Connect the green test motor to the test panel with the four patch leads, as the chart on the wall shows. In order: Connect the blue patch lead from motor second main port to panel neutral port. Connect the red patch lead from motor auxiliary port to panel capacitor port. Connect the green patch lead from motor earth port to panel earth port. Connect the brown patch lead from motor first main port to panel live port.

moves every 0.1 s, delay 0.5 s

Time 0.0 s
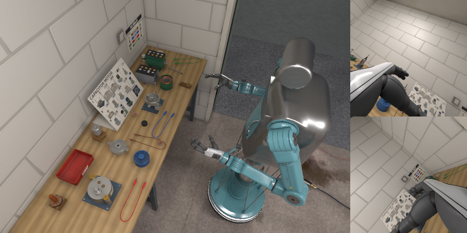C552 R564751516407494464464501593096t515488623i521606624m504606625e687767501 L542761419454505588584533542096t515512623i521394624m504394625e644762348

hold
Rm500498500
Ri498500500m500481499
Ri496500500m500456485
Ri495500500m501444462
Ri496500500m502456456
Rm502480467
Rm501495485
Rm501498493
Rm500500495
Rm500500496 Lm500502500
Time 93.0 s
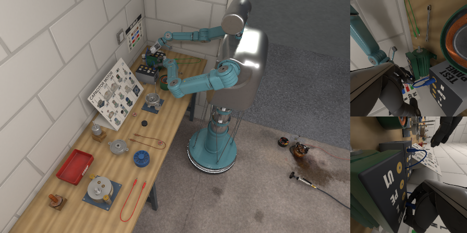C552 R454798646433565534452497412000t512536605i518555609m506545563e563750637 L472787604414544527470499405032t515485608i516421609m506457574e511747499

Rt507519490i504481485m500499502
R503505503t505504497i501497494m500498507
Rt504493500i499510497m500499507
Rt504491501i499511498m500499506
Rt503490502i499511499m500500505
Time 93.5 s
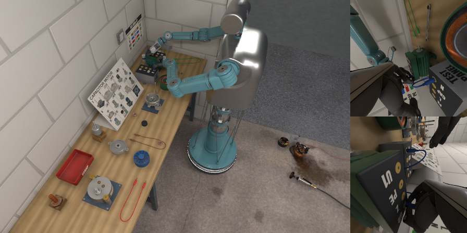C552 R454798646434567534452498412000t513536606i519555610m506545563e564750638 L471788604414544527470499405032t515485608i516421609m506457574e510747499

Rt501495501i498509500m500500505
Rt501497501i499504500m500500506
R499502501i500499501m499501506
R499499501i500497501m499501507
R499495502m499501507
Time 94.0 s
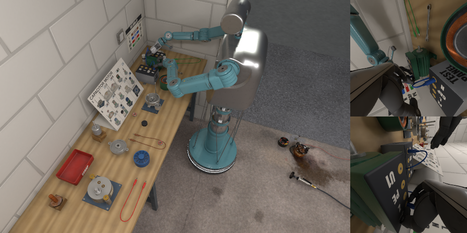C552 R455798647434567535452499412012t517528606i518567607m507543570e564751639 L471788604414544527470499405032t515485608i516421609m506457574e510747499

R498490502t501499500m500501507
R497486501t500501500
R497487502
R498493501m500501501
R499496501m500501500
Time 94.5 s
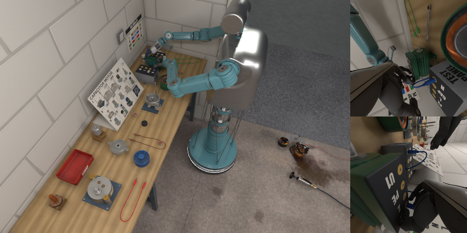C552 R456797646434567535453499412015t517526607i517567608m506543575e565751639 L471788604414544527470499405032t515485608i516421609m506457574e510747499

Rm500501499
hold
Rm500501499
Rm500500499
R500498500m500500498
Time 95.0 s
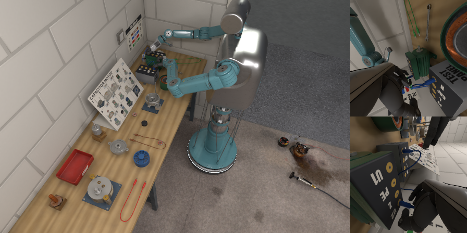C552 R455793647434567535452499412014t517527607i517567608m506544579e565749641 L471788604414544527470499405032t515485608i516421609m506457574e510747499

R499495499
R498494499m500499497
R499495499
R499497499m500499497
Rm500499498
hold
R500499500m500499499
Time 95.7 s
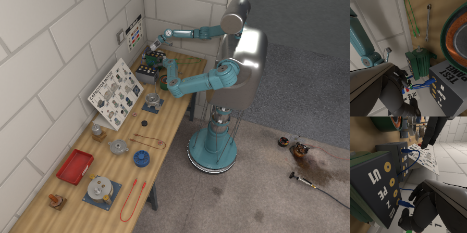C552 R455792647435567535452499412014t517527607i517567608m506545577e565749641 L471788604414544527470499405032t515485608i516421609m506457574e510747499

Rt500505500i500495500
Rm500500501
Ri500495500
Ri501495500
Ri501495500
Rt500501500i501495500
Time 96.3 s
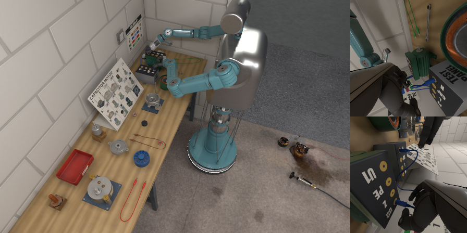C552 R454791646435567535452499412012t517528607i517566608m506543574e565748641 L471788604414544527470499405032t515485608i516421609m506457574e510747499

Rt500503500i500495500
Rt500504500i500495500
Ri500495500
Rt500503499i500499499
Rt501508495i502490494m500500498
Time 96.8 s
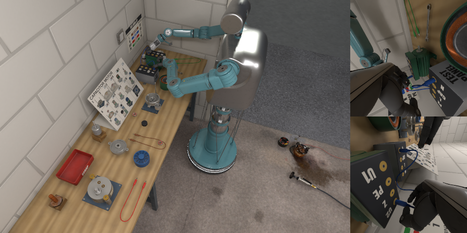C552 R454791646434567535452499412004t517532607i518559608m506543575e565748642 L471788604414544527470499405032t515485608i516421609m506457574e510747499

Rt502518488i504482487m500500497
Rt504525482i506475480
Rm500500497
R500501500m500500497
R500504500t504526481i506475479m500500497
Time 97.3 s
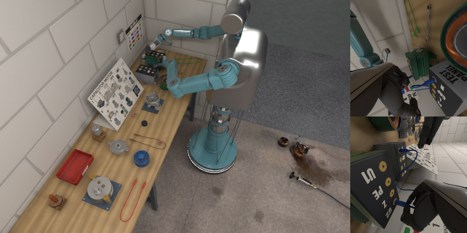C552 R454791646434567535452499412000t517535607i518556609m506544574e565748642 L471788604414544527470499405032t515485608i516421609m506457574e510747499

R500507500m500500497
R500511500
R501515500m500500497
R501518501
R501520502m500500497
R502519500
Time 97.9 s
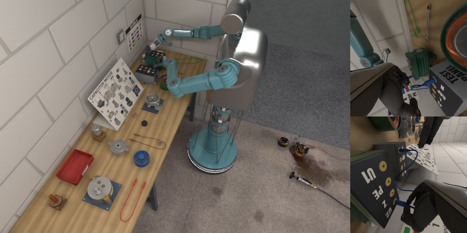C552 R454791646434566535452499412000t517535607i518556609m506544570e565749641 L471788604414544527470499405032t515485608i516421609m506457574e510747499

R506519500t506523484i505477483m500500497
R510519500
R511517502
Rt510520486i505480485m500501499
hold
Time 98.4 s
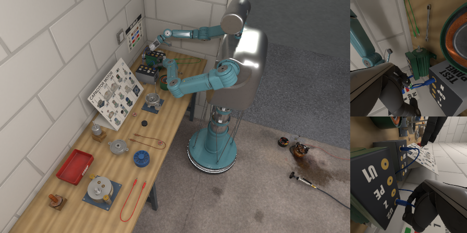C552 R452792646433566535452498412000t513541604i520550605m506544565e563749639 L471788604414544527470499405032t515485608i516421609m506457574e510747499

hold
R512514504t510519485i505481484
hold
hold
R510509503i505480483
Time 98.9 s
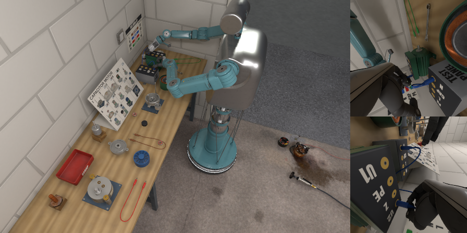C552 R452793646434566534452498412000t511547604i520547605m507545562e562749638 L471788604414544527470499405032t515485608i516421609m506457574e510747499

R508505503t511517486
R507502502
R506500502i505481483
Rt509508493i503490490m500500502
Rt506491500i499507499m500499504
Rt504479504i497520502m500499510
Rt506477503i497520503m500499507
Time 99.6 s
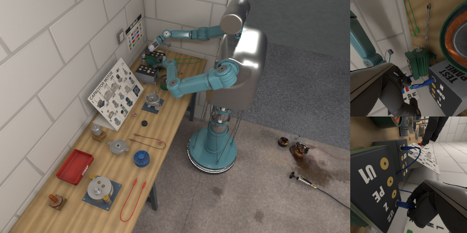C552 R452793645434567535452499412000t511550603i520546605m507545562e562748638 L471788604414544527470499405032t515485608i516421609m506457574e510747499

Rt505477503m500500506
Rt508483501i499507501m499500505
Rt504494500m499501507
R500500500t502502500m499501507
R503498501t499506500m500501505
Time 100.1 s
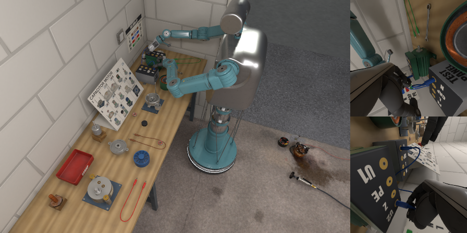C552 R452793646435567535452499412003t512535606i518561607m507543570e563748639 L471788604414544527470499405032t515485608i516421609m506457574e510747499

R505497501
R504498501t499502500
Rm500500501
hold
Rm500500499
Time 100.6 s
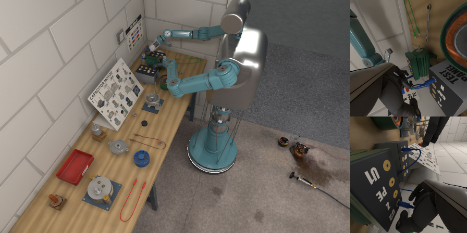C552 R454793646435567535452499412017t518524607i517568608m506544578e564749640 L471788604414544527470499405032t515485608i516421609m506457574e510747499

Rm500500499
hold
Rm500500498e499505495
Rm500500497e498509490
R500500500e498511487
Rm500500497e497510486
Rm500499498e496510485
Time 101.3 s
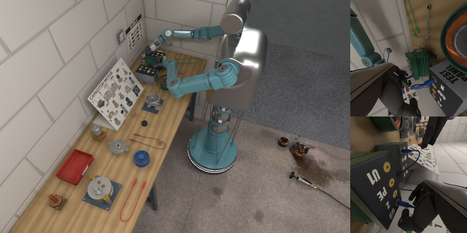C552 R455792646435567535452499412015t517526607i517568608m506544578e565749641 L471788604414544527470499405032t515485608i516421609m506457574e510747499

Re496508485
Re495507484
hold
Re498503494
hold
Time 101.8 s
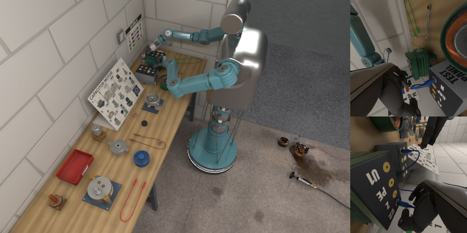C552 R455792646434567535453499412015t517526607i517568608m506544574e564754634 L471788604414544527470499405032t515485608i516421609m506457574e510747499

hold
hold
hold
R501495498 L502500499500500498500t501496498i501504498
R504489496t500497500i500502500m500500501 L503499498499499495500t501490498i501510498
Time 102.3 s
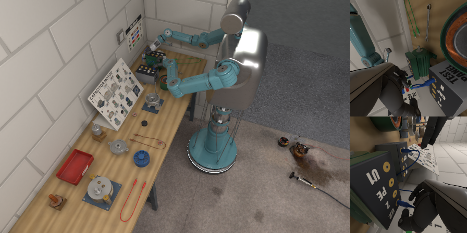C552 R455792646435567535452499412015t517526607i517568608m506543574e562756629 L471788604414544527470499405032t515485608i516421609m506457574e510748499

R506481493t499492500i499508499 L506498497498499493500t500494500i500502500
R508475490t498489502i498511501 L508498496497498491500t501489497i502510497m500500498
R511467486 L510498495497498490500t500499500i500503500m499500500
R513461485t499495501 L511498494497498490500i501505500m499500500
R514459484 L513497493497498490500t500502501m500500501
R513459484 L514496492497498490500t500499500i500502500
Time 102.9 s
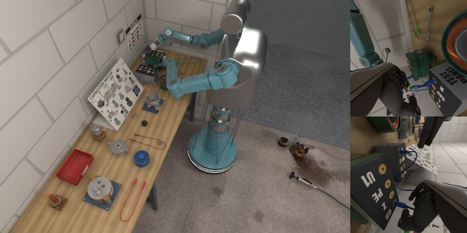C552 R456788645435567535452499412018t517523607i517570608m506543575e564758630 L473788603417549525471500404021t516479607i517427608m506457574e509745498

R513458484e498498501 L515496492497498489500t501489496i502511495m501500498
R511460483499500499500 L515497492497498489500t501499500i500501500m501500500
R504471481496500493500 L515496491498498490500t501496499i501503499m500500499e494488495
R496485479492499487500 L515496491498498490500t500503502i499495503m500500501e495490495
R490494480490498484500 L514497492498498489500
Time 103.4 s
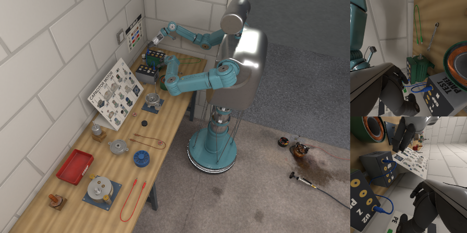C552 R463768637435567535452499412031t516515608i516579609m506543575e568760632 L479787600426565519474500403017t516476607i517432608m506457574e506740497

R488499481490498483500e472470495 L514497493498498489500i499497501
R488496482491499482500e474463500 L513497493497498490500
R490492484492500482500t500502498i500498498e475458501 L511497494497499490500
R492486487492501483500t501508498i501492498e476458496 L509498496498499490500
R494482489493501485500t501509499i501494499 L507498497499498491500
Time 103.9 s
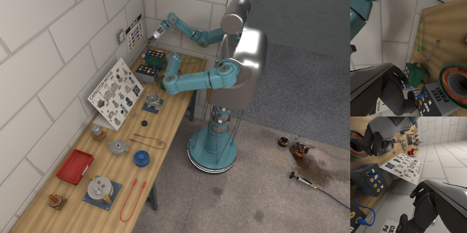C552 R464756627445579527453498412031t516515608i516579609m506543575e559752631 L488785595439578514478500403012t517472606i518434608m506457574e504736494

R497481492494501488500t501507498i501493498m500500498 L505499497499498493500
R499482494496502491500t500499500i500499500m500500499 L504499498499499495500
R499489497t501500500i500495500
Rt500500501m500500501
R500500500500500500500t500502500 L500500500
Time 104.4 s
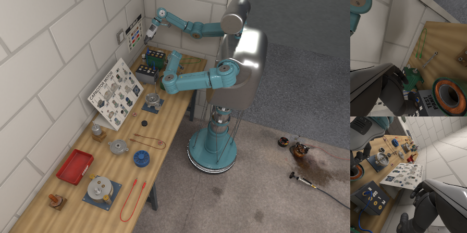C552 R460751618473595514453500412023t516521606i516573607m506543575e546732629 L494785592454588509481500402013t517473607i517433608m507457574e502733493

Rt500503499
Rt501512496i502489496m500500498
Rt500501500i500500501m500501500
Rt500502500i500497499
Rt500496502i499505502m500500501 L500500499
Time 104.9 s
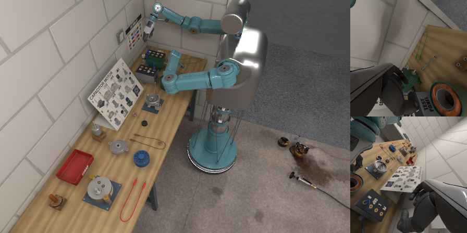C552 R460746616481598511451500413017t517523606i517568607m506543574e543724626 L495784591458590508482500402013t517473607i517433608m507457574e502733493

L501500499
hold
hold
Ri500501500
hold
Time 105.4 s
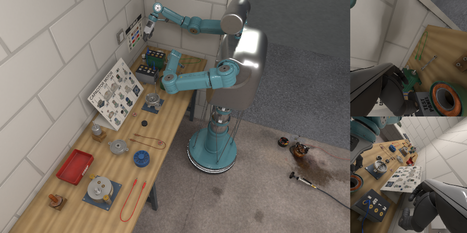C552 R460746616481598511451500413012t517528606i518565607m506544574e543724626 L495784591458590508482500402013t517473607i517433608m507457574e502733493

B500503502
B499510507
B498521515
B496533523
B495543530
B494551536
B493557541
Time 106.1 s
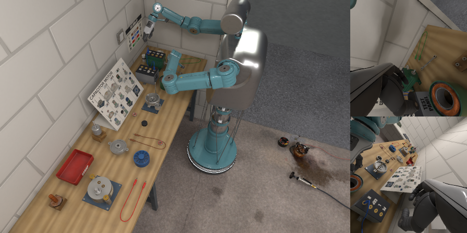C552 R458747612481598510452500412015t517526606i517568608m506543574e542724624 L494784587458590507483500401013t517473607i517433608m507457574e502733490

B492561544
B491563545
B491564545
B492562544
B493559542
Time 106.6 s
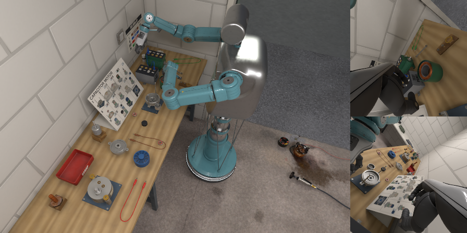C552 R446747572480598508463500407015t517526606i517568608m506543574e527724592 L485784551457590502495500400013t517473607i517433608m507457574e504733454

B493553539
B494546533
B496537527
L500500502 B497527520
B498516512
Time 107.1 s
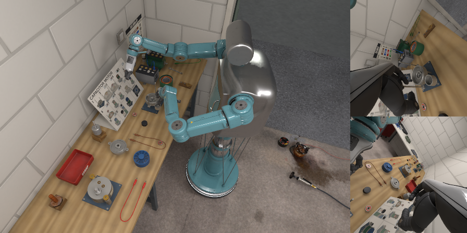C552 R438746510479598505479501402015t517526606i517568608m506543574e514724544 L479784496457590495512500401013t517473607i517433608m507457574e515733404

B500507505
B506504505
B514509512
B523517520
B532524528
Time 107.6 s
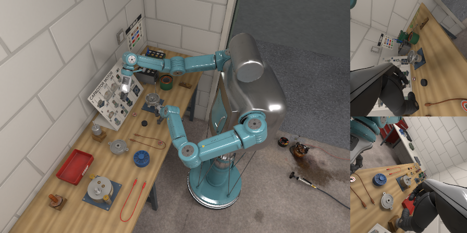C552 R438746476478598503488501401015t517526606i517568608m506543574e510724517 L480784466458590492521501402013t517473607i517433608m507457574e524733378

B539530535
B544534540
B548537544
B550539546
B551540547
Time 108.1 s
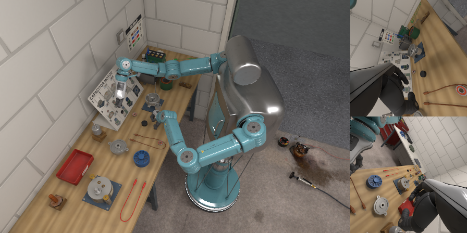C552 R426746455478598501496500400015t517526606i517568608m506543574e498724505 L469784448459590488528500404013t517473607i517433608m507457574e520733367

B550539546
B547537544
B543533540
B538529535
B531523528
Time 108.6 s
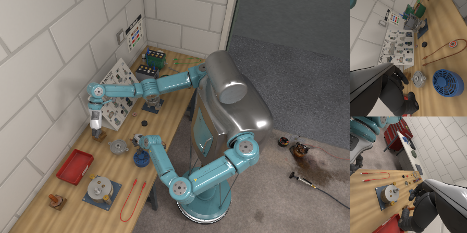C552 R406747407478598498511500401015t517526606i517568608m506543574e468724463 L450784407461590482543500410013t517473607i517433608m507457574e513733331

B523517521
B515511513
B506504505
hold
hold
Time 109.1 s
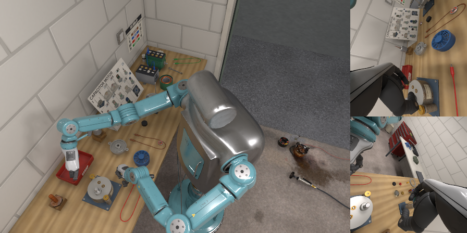C552 R395747359479598495526501403015t517526606i517568608m506543574e447724424 L438784365464590477555501417013t517473607i517433608m507457574e511733300

hold
hold
hold
hold
hold
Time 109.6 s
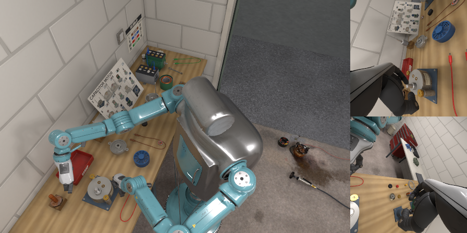C552 R394746353479598494528500404015t517526606i517568608m506543574e445724418 L437784360465590476557500418013t517473607i517433608m507457574e512733295

L501501501502498497500
L501503502505496493500
L501505505508494490500
L502506507510492488500
L503507507511491487500
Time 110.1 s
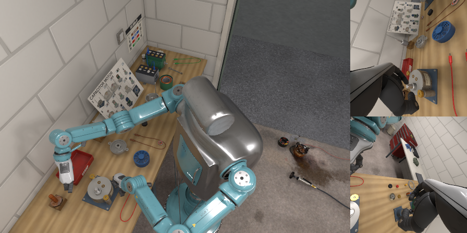C552 R394746352479598494528500404015t517526606i517568608m506543574e445724418 L437784359465591476557500418013t517473607i517433608m507457574e512733295

L504509508511491487500
L505511510512491488500
L505513511512491488500
L505514511513492488500
L506514512513492489500
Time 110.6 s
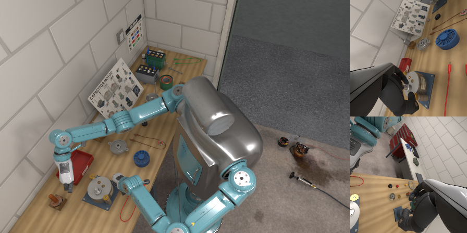C552 R393746352479598494528500404015t517526606i517568608m506543574e445724418 L438787362484598486567500425013t517473607i517433608m507457574e510735298

L506516513514491490500
L506517513514491490500
L506518512514491490500
L506519512514491491500
L506521512515491491500
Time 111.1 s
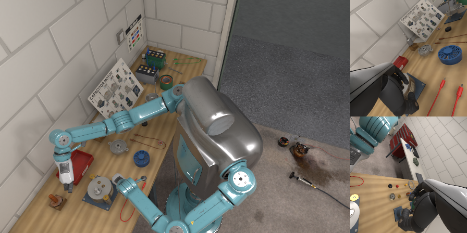C552 R393746352479598494528500404015t517526606i517568608m506543574e445724418 L442795370509599511578500438013t517473607i517433608m507457574e511741302

L505522511516491492500
L505523509516491492500
L504523508515491493500
L503524506514492494500
L503524505513493495500
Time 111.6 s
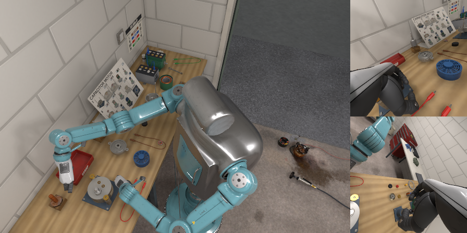C552 R393746352479598494528500404015t517526606i517568608m506543574e445724418 L446803377521591536587500451013t517473607i517433608m507457574e515751306

L502524504510495497500
L501523502506497498500
L500514501
L500505500
hold
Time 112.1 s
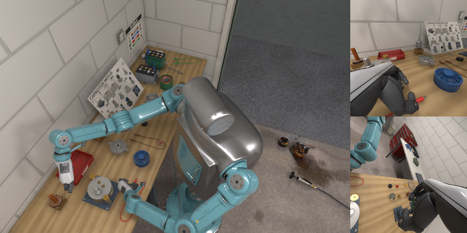C552 R394746352479598494528500404015t517526606i517568608m506543574e445724418 L448816382524573564594500465013t517473607i517433608m507457574e521762313

hold
L503503506500499500500
L505506512e501502502
L506510515500499500500
L505512513
L504515508
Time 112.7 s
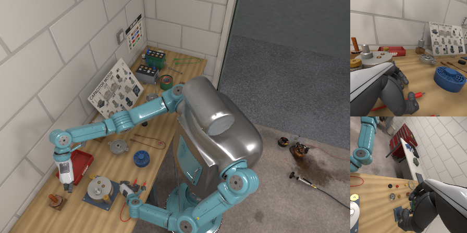C552 R394746352479598494528500404015t517526606i517568608m506543574e445724418 L448821382524571567594500467013t517473607i517433608m507457574e523765318

L502515504t500497500i500503500
L501513502t500497499i500502499
L500510501t501490497i501508497m500500498
Lt502484493i503514493m500500497
Lt502483492i503515492m500500497
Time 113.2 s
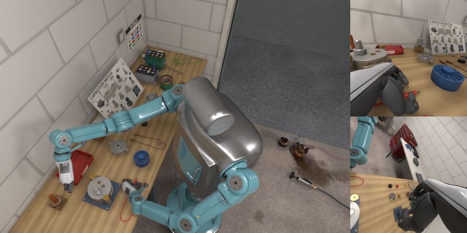C552 R394746352479598494528500404015t517526606i517568608m506543574e445724418 L451826388523571567595500468013t517473607i517433608m507457574e523767322

Lt501489495i502509496m500500497
Lt502480489i503515492m500500497
L501503500t502479487i503515492m500500497
L501499500t501478486i503518491m500500497
L501493499t501478486i504519490m500500497
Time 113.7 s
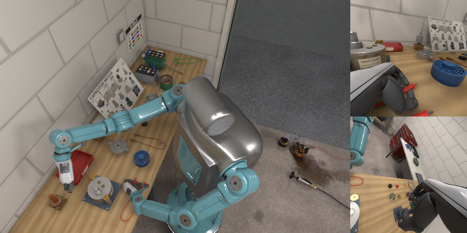C552 R394746352479598494528500404015t517526606i517568608m506543574e445724418 L451830389522571567595500468002t519466605i519441604m506456571e523768325

L500484495t502478485i505521488m500500497
L500473489499500500500t502481488i504519487m500500497
R503502501500498499500 L501471479495501502500t502485491i504516490m500500497
R507506502501495496500 L502474465490503504500
R513513504503492493500 L503483454488503504500t502483488i504518487e504481459
